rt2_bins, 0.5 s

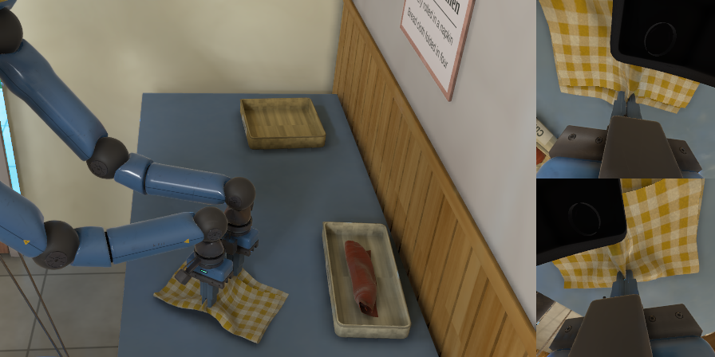R 582 -1 51, 0 1 -100, 92 -39 0, 3. L 629 113 50, -1 -2 -100, -92 39 0, 6. Base. Camera 721 -1154 1201, -2 82 -57, 100 6 6

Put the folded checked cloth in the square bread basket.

0 160 124 198 128 128 128 255 162 126 197 132 127 127 244 128 128 128
